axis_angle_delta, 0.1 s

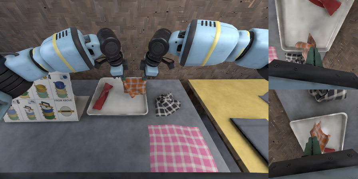R 584 -56 999, 27 16 -95, -96 0 -28, 3. L 585 60 999, 28 -14 -95, 96 1 28, 2. Base. Head 0 46. Camera 197 0 1306, 70 0 -72, 0 -100 0

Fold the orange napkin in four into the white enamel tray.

right position: 2.2 -0.1 -0.2; rotation: -0.10 -1.00 0.00 5.0; gripper: 0.0
left position: 2.3 0.1 -0.2; rotation: 0.29 -0.95 0.10 5.2; gripper: 0.0
